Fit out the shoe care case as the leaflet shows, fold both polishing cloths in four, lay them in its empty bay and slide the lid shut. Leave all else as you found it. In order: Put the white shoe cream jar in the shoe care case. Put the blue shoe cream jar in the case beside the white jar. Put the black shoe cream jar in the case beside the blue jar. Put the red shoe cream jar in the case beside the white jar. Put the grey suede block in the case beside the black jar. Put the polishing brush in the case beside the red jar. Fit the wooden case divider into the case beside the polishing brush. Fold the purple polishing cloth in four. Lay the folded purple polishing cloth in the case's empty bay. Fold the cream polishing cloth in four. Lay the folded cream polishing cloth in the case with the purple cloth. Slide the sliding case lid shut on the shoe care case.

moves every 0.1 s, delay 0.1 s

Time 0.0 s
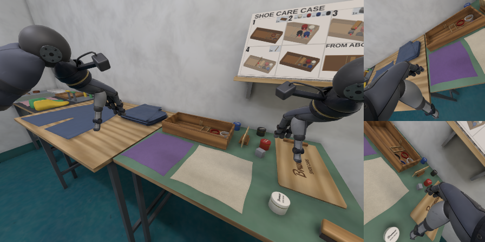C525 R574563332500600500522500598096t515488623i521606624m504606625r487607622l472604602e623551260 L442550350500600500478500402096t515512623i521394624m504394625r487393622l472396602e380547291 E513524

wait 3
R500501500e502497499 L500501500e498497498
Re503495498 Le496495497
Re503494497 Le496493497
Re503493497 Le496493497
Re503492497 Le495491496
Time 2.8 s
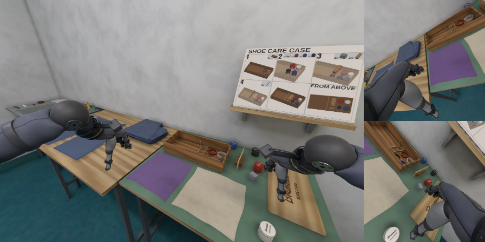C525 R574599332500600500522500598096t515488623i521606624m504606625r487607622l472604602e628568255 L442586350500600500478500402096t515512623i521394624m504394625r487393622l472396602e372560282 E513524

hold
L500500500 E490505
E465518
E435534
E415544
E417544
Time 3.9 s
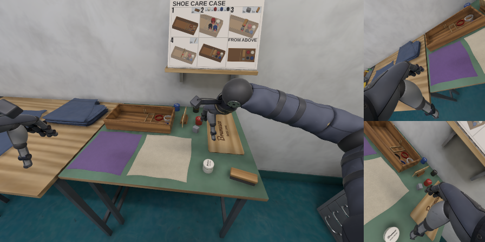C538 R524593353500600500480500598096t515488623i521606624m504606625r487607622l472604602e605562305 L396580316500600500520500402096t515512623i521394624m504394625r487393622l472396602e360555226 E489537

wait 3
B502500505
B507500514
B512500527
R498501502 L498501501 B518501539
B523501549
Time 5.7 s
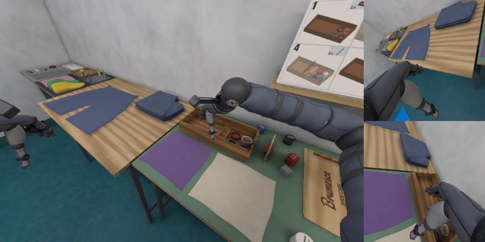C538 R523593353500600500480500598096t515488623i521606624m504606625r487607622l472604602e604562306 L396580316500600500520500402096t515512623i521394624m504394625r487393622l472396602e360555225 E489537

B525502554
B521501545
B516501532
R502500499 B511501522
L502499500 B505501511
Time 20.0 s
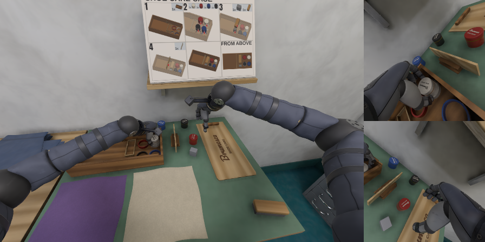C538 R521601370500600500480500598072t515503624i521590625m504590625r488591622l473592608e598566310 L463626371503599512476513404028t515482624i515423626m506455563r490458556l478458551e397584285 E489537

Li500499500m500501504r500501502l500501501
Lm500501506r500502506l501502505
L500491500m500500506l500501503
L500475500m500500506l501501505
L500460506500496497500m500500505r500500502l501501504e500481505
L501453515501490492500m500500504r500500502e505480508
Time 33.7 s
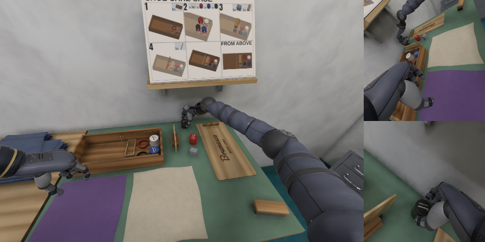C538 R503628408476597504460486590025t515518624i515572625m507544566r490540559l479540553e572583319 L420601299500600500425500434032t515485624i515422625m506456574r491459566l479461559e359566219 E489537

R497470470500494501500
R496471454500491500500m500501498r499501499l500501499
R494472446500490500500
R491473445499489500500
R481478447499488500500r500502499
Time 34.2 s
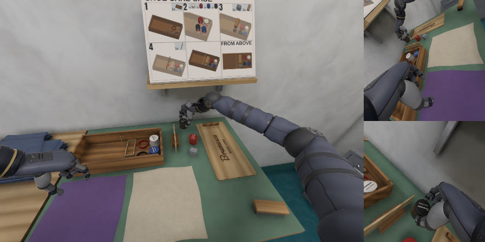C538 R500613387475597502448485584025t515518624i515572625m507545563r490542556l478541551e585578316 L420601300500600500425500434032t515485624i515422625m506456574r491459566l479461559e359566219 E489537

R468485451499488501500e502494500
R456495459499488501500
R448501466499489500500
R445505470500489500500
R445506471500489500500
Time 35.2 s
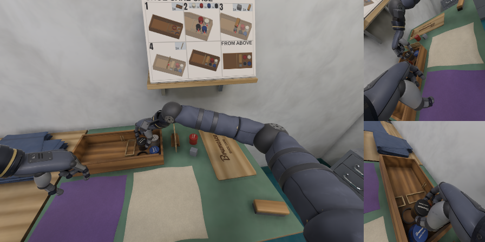C538 R455613352476597491421486559025t515518624i515572625m507545562r490543556l478541551e565579322 L421601299500600500425500434032t515485624i515422625m506456574r491459566l479461559e360566219 E489537

R496525497
R501516500
R501505500
hold
hold
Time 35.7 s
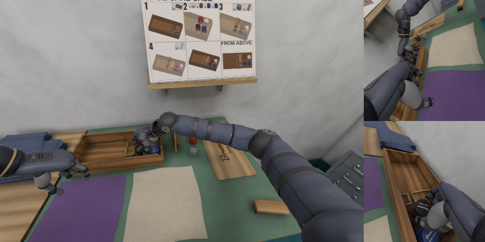C538 R452621350476597491420486558025t515518624i515572625m507545562r490543556l478541551e561584321 L420601300500600500425500434032t515485624i515422625m506456574r491459566l479461559e359566219 E489537

hold
R502501500
R503503499
R502504499
R501504499
R500504500
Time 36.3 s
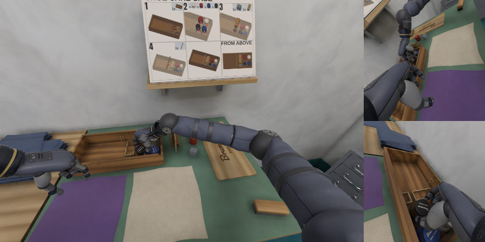C538 R453623350476597491420486558025t515518624i515572625m507545562r490543556l478541551e562585321 L420601300500600500425500434032t515485624i515422625m506456574r491459566l479461559e359566219 E489537

R500504500
R500504500
R500505500
R500505500
R500504500
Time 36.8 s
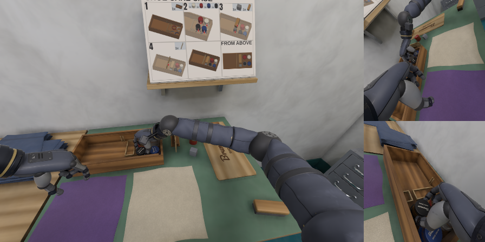C538 R453625350476597491420486558025t515518624i515572625m507545562r490543556l478541551e562586320 L420601300500600500425500434032t515485624i515422625m506456574r491459566l479461559e359566219 E489537

hold
hold
Rt500511498i501489498
Rt500504500i500496500
Rt500499500i500501500
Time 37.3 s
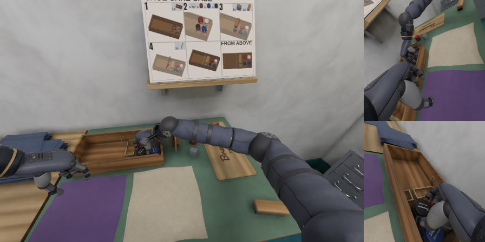C538 R453626350476597491420486558025t515518624i515572625m507545562r490543556l478541551e562586320 L420601300500600500425500434032t515485624i515422625m506456574r491459566l479461559e359566219 E489537

Rt500498500i500502500
R501501499t500497500i500503500
Rt500497500i500503500
R500500500
Ri500502500m500499503r500499502l500499501
R500497500m500499507r500496504l500498505
R500486500t500501500m500498507r500499505
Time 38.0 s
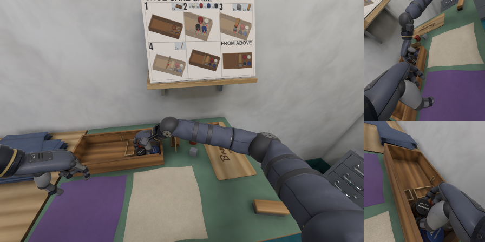C538 R453626350476597491420486558032t515514625i515577625m507544563r490543556l478541551e562587320 L420601300500600500425500434032t515485624i515422625m506456574r491459566l479461559e359566219 E489537

R503474501i500501500m500500506r500499503
R516471507501502498500m500500505r500501504l501500502e512480503
R532476513502504497500t500497500i500504500l501500502e523480501
R545487518502506496500t500489500i500512500r500501503
R551497520502507495500t500489500m500500501r500500502l500500502
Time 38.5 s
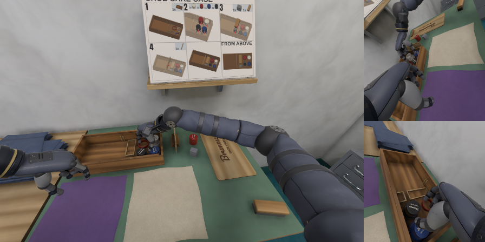C538 R460616353478597494421486560032t515514625i515579625m507543573r490541563l479539557e568580321 L421601300501600500425501434032t515485624i515422625m506456574r491459566l479461559e360567219 E489537

R552502521502507495500l500500502
R552503521502507494500r500499501
R552503521502507494500r500499501e531493489
R553502521503507495500r500499501e530492488
R553503521503507495500e528494487
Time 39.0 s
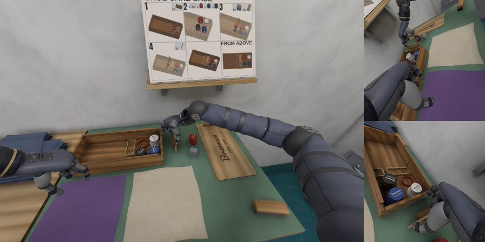C538 R488615364487599500429491570048t515503625i515590625m507543574r490541565l478539559e585577316 L420601300500600500425501434032t515485624i515422625m506456574r491459566l479461559e359566219 E489537

R550503520503507495500e525495487
R542502517502506495500
R532502513501504496500
R518501508
hold
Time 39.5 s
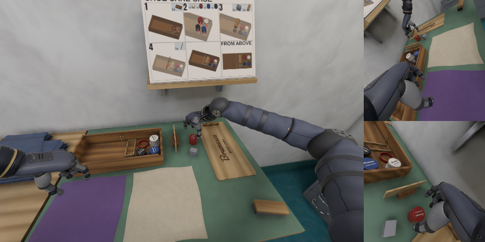C538 R512617374495600505436493577048t515503625i515590625m507543574r490540566l478539559e597574310 L420601300500600500425500434032t515485624i515422625m506456574r491459566l479461559e359567219 E489537

hold
hold
hold
R500511500501501500500
R500521500t500504500i500496500
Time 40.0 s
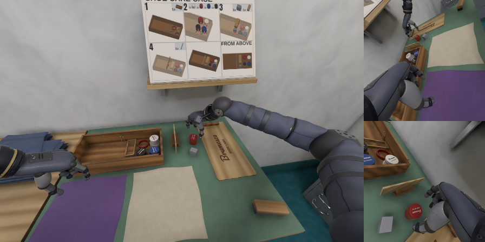C538 R513617375496600505436494577048t515503625i515590625m507543574r490540566l478539559e598574309 L420601300500600500425500434032t515485624i515422625m506456574r491459566l479461559e359567219 E489537

R500526500i500495500
R500522501t500504500i500495500
R500513500t500504500i500495500
R500504500t500504500
R500500500t500499500i500499500
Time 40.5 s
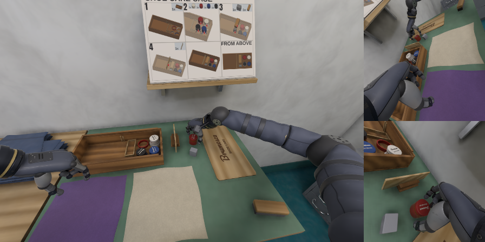C538 R513628375496600506437493577041t515508625i515584625m507543574r490540566l478539559e598579309 L420601299500600500425500434032t515485624i515422625m506456574r491459566l479461559e359566219 E489537

Rt500504500i500495500
Rt500502500i500497500
Rt500511500i500489500
Rt500511500i500495500
Ri500495500
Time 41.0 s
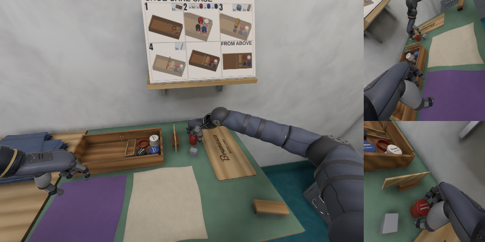C538 R513628375496600506437493577029t515516625i515575626m507543574r490540566l478539559e597579309 L420601300500600500425500434032t515485624i515422625m506456574r491459566l479461559e359567219 E489537

Rt500501499i501495499
Rt501505499i502489498m500500498r500500498l501500498
Rt501510498i502484497m500500497r500500497
Rt501513498m500500497r500500497l501500497
Rt501516497i501486497m500500497r500500497
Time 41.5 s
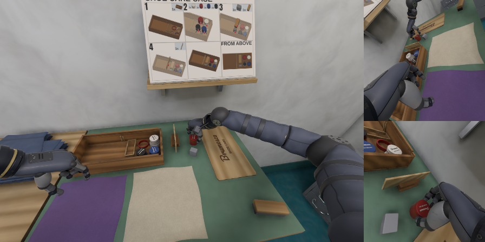C538 R513628375496600506437493577025t515517624i516571625m507543572r490540564l479539557e597579309 L420601300500600500425500434032t515485624i515422625m506456574r491459566l479461559e359566219 E489537

Rm500500497r500500497l500500498
Rm500500497r500500497l500500498
Rm500500497r500500497l500501498
R500497500
R500485500t501514498m500500497r500501497l500501498
R497470499
R484462498500499500500e491484509
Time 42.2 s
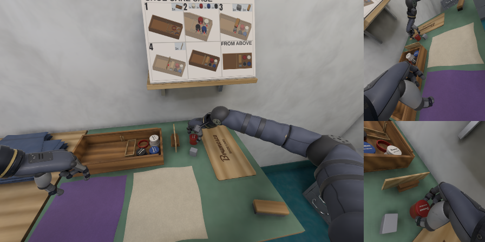C538 R513625375496600506437493578024t515518624i515571625m507543566r490540558l479540553e598578309 L420601299500600500425500434032t515485624i515422625m506456574r491459566l479461559e359566219 E489537

R468462496500498500500t501515497m500501498r499501499l500501499e479482516
R453470496500497500500
R444479495500497500500 L499500500
R441487494500497500500m500501499r500502499l500500499
R441491494500496500500
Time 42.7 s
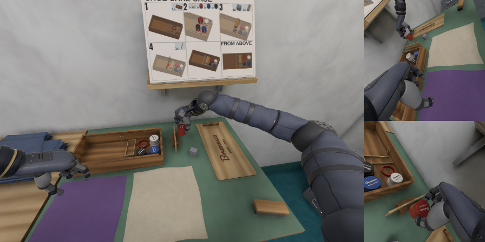C538 R495609373495600506434493575025t515518624i515571625m507544563r490541557l478542552e585572317 L420601299500600500425500434032t515485624i515422625m506456574r491459566l479461559e359566219 E489537

R440497494500496500500e450496514
R440503494500497500500e450498510
R441509494500497500500e450501506
R445511495501497501500e451504503
R457515496501497501500e462506500
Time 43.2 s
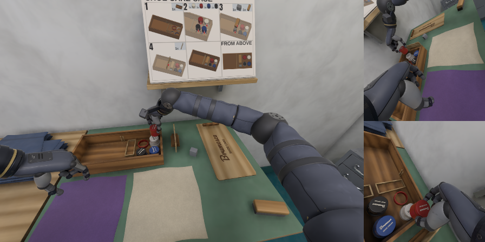C538 R463609370496600504430494571025t515518624i515571625m507545562r490543556l478541551e558571324 L420601299500600500425500434032t515485624i515422625m506456574r491459566l479461559e359566219 E489537

R472521497
R487525499
R497525499
R501516500
hold
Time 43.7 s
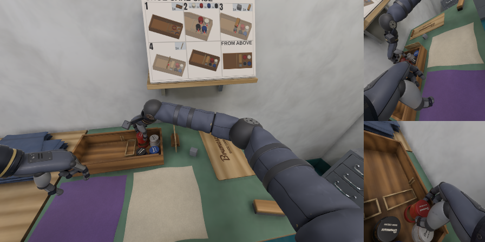C538 R450619369495600505428493569025t515518624i515571625m507545562r490543556l478541551e546576323 L420601299500600500425500434032t515485624i515422625m506456574r491459566l479461559e359566219 E489537

hold
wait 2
R500500500
R500501500
R500503500499500499500
R500504500
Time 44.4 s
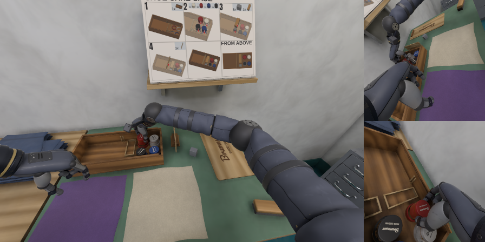C538 R450621369495600505428492569025t515518624i515571625m507545562r490543556l478541551e546577323 L420601299500600500425500434032t515485624i515422625m506456574r491459566l479461559e359566219 E489537

R500504500
R501504500
R501504500
R501505500
R500505500
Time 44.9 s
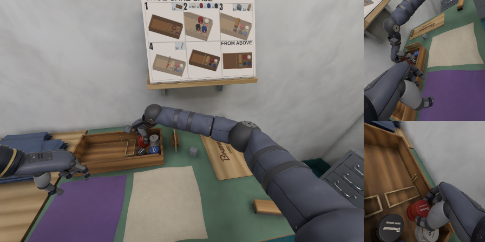C538 R450623369495600504428494569025t515518624i515571625m507545562r490543556l478541551e545578323 L420601299500600500425500434032t515485624i515422625m506456574r491459566l479461559e359566219 E489537

R500504500
R500503499
R501502499
hold
hold
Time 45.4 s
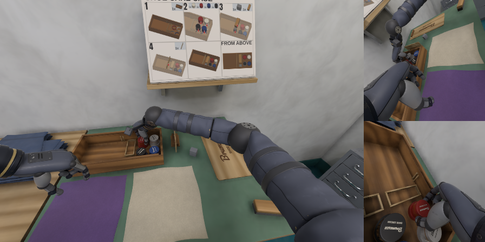C538 R450625369495600504428494569025t515518624i515572625m507545562r490543556l478541551e545579322 L420601299500600500425500434032t515485624i515422625m506456574r491459566l479461559e359566219 E489537

R500501500t501511498i501489498
Rt500504500i500496500
Rt500499500i500501500
Rt500498500i500502500
Rt500497500i500503500
Rt500497500i500503500
Ri500503500m500500501
Rt501500500i500503500m500499505r500499502l500499501
R500497500t500501500m500499506r500498506l501498505
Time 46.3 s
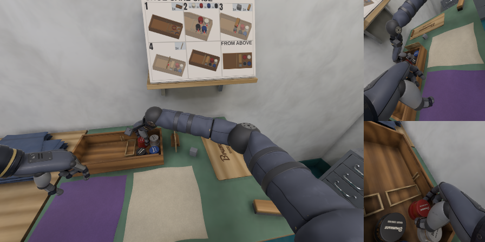C538 R450626369496600504428494569032t515514624i515576625m507545563r490543556l478541551e545579322 L420601299500600500425500434032t515485624i515422625m506456574r491459566l479461559e359566219 E489537

R500485500m500500506r500498504l501499504
R503472499500499500500m500500506r500499506l501499503
R519469496500496499500m499499505r500499505l500499505e520482504
R537475492499494498500t500496500i500504500m499499504r500499505
R550486490498492498500t500494500i500506500m500500502r500500502l500500503
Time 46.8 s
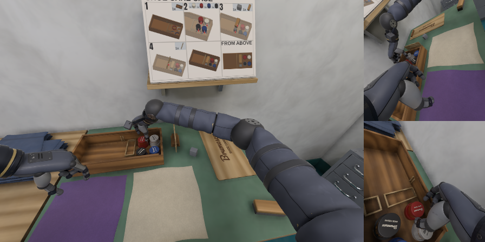C538 R453617368496600504426494567031t515515624i515578625m506544572r490541563l479539556e549574323 L420601299501600500425501434032t515485624i515422625m506456574r491459566l479461559e360566219 E489537

R556496488498491497500t500495500r500500501
R558500487498490497500
R558501486497490496500
R559501486497490496500e549498485
R559500487497490497500e548495482
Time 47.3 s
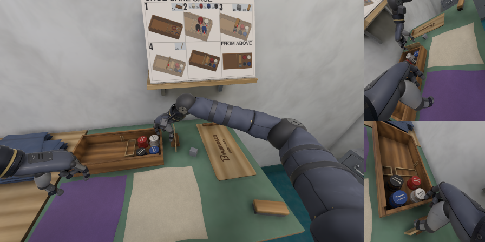C538 R481613362501600501416500555039t515510624i515584625m506544574r490540566l478539559e576574320 L420601299501600500425501434032t515485624i515422625m506456574r491459566l479461559e359566219 E489537

R558500487497490497500
R555502487497490497500
R540511490498493497500
R523518495499496498500
R510515498499498499500
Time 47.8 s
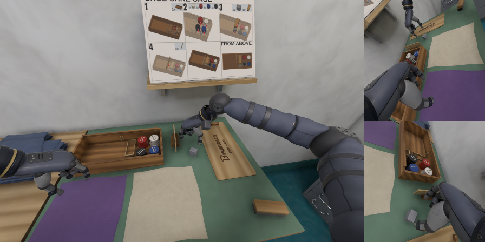C538 R509615355506600498409506540039t515509624i515584625m506544574r490540566l478539559e598573310 L420601300500600500425500434032t515485624i515422625m506456574r491459566l479461559e359566219 E489537

hold
hold
hold
R500510500
R500521500500499500500t500506500i500496500
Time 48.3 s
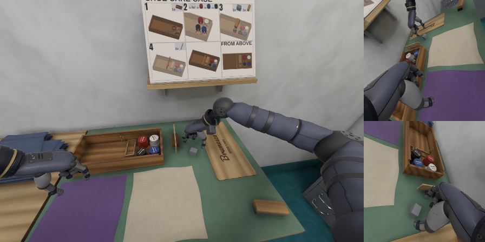C538 R512619355507600497408507539039t515509624i515584625m506544574r490540566l478539559e600574308 L420601299500600500425500434032t515485624i515422625m506456574r491459566l479461559e359566219 E489537

R500525500i500495500
R500521500t500506500i500495500
R500513500t500499500i500499500
Rt501505500i501494500m500500499r500500499
Rt500502500i500497500m499500500r500500501
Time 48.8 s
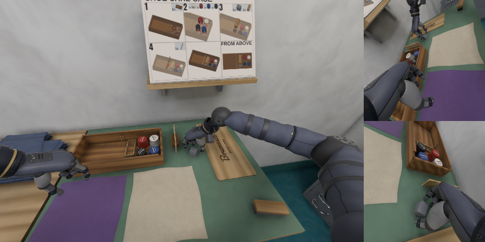C538 R512629355507600497408507538031t515515624i515579625m506544574r490540566l478539559e599579307 L420601299500600500425500434032t515485624i515422625m506456574r491459566l479461559e359566219 E489537

Rt500505500i500494500r500500499
Rt500512498i501488498m500500498r500500498l501500498
Rt500506500i500495500m500500501r499500500l501500500
Ri500496500r500500501
Rt500501500i500498500m500500501
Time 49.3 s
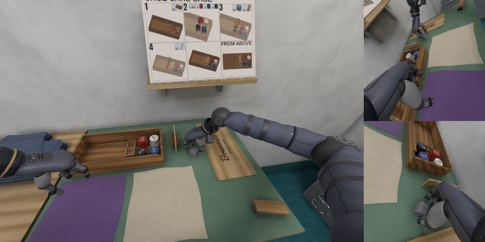C538 R512629355507600498408507538017t515524624i516569625m506544573r490540565l479539558e599579307 L420601299500600500425500434032t515485624i515422625m506456574r491459566l479461559e359566219 E489537

Rt501512498i501487497m500500498r500501498l500500498
Rt502520495i503479494m500500497r500500497
Rt502521494i503479493m500500497r500500497l501500497
Rt502522493i503479493m500500497r500500497l501501497
Ri502479493m500500497r500500497
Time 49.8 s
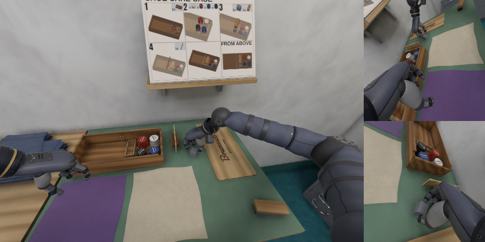C538 R512629355507600498408507538014t515526624i516567625m506543571r490540563l479539556e599579307 L420601299500600500425500434032t515485624i515422625m506456574r491459566l479461559e359566219 E489537

Rm500500497r500500497l500500498
Rm500500497r500500497l500500498
hold
R500498500m500500497r500501497l500501498
R500486500
